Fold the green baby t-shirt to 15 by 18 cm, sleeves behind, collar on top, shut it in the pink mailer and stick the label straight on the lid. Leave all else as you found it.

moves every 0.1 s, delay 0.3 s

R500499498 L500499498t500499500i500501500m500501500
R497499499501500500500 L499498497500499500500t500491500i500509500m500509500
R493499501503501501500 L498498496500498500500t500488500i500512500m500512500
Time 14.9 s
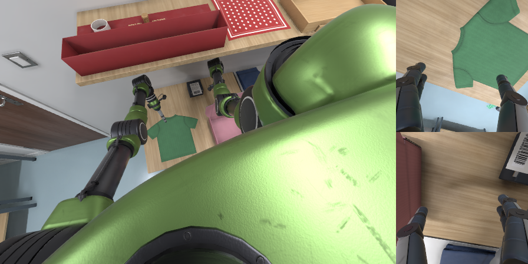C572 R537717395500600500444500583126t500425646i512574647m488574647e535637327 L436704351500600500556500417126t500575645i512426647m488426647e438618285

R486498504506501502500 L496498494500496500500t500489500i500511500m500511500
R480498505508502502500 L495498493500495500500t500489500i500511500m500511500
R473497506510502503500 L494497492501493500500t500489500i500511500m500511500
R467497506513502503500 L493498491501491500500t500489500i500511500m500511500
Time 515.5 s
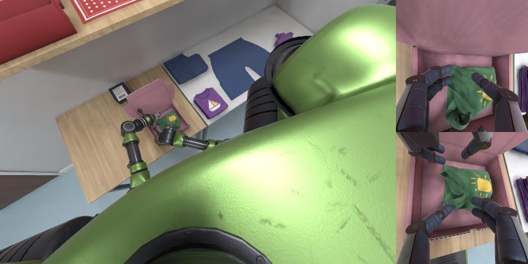C572 R447708316492578562578466553034t500474645i512525647m488525647e549655272 L428708339505587549583469546034t500526645i512474646m488475646e443655224

R500493499498500504500 L501493500498500503500
L501496500
hold
hold
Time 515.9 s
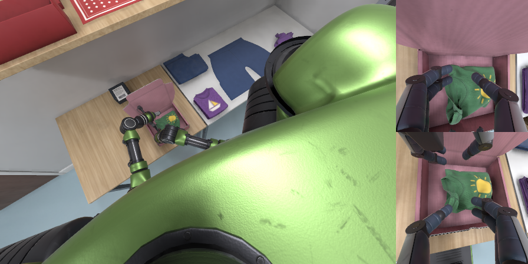C572 R446704316488580559579472554034t500474645i512525647m488525647e551655271 L428704339500589545585476547034t500526645i512474646m488475646e443655224

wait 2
R502499502499500501500t500505500i500494500m500495500
R504499504498500503500
R506500507496500505500t500505500i500494500m500495500
R508500509494500506500t500505500i500494500m500495500
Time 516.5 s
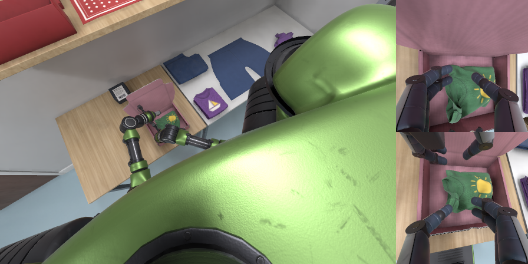C572 R446704316486580558580474554034t500474645i512525647m488525647e552655270 L429703339499590544585477547034t500526645i512474646m488475646e443655224

R510501511492500508500t500505500i500494500m500495500
R511501512491500510500t500505500i500494500m500495500
R510501511490501512500t500505500i500494500m500495500
R509502510490501512500t500505500i500495500m500495500
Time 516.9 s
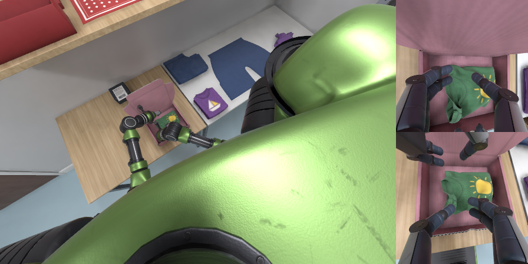C572 R448704318482582554581481555022t500480645i512518647m488519647e554655269 L429703339499590544585477547034t500526645i512474646m488475646e444655224

R506503508490500512500t500505500m500495500
R504505506490500511500t500502499i500497499m500498499
R503508504490500512500t500509497i500492497m500493498
R502511503490500512500t500503499i500497499m500498499
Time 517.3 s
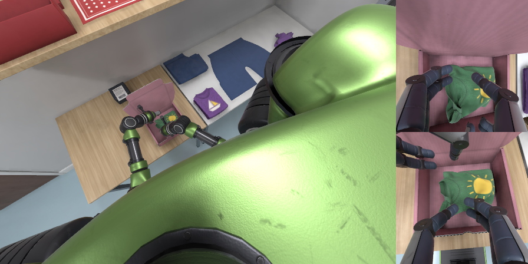C572 R451704322471585544583499556009t500486645i512511647m488514647e556654264 L429703339499590544585477547034t500526645i512474646m488475646e443655224

R500514502492500511500t500506498i500495498m500495499
R499514502493500509500t500497502i500504501m500501501
R499512501495500507500
R500509501496500505500
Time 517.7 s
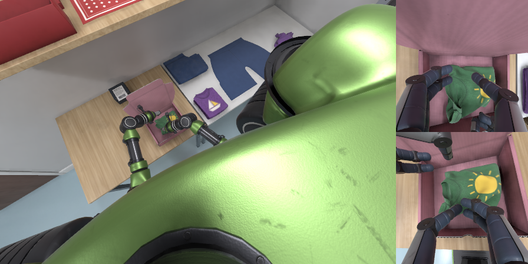C572 R452707324460585535582515556000t500492644i512506646m488509645e556653260 L429704339499590544585477547034t500526645i512474646m488475646e443655224

R500505500498500503500
hold
hold
hold
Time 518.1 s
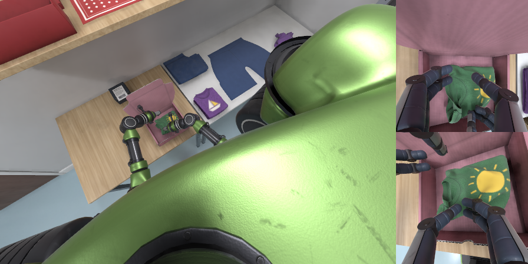C572 R451712324451583527579530554001t500490645i512509646m488509646e554654260 L429703339499590544585477547034t500526645i512474646m488475646e443655224

hold
R499500498
R498500497499500501500
R495500496499500502500
R493500494498500502500
R491500493498500503500
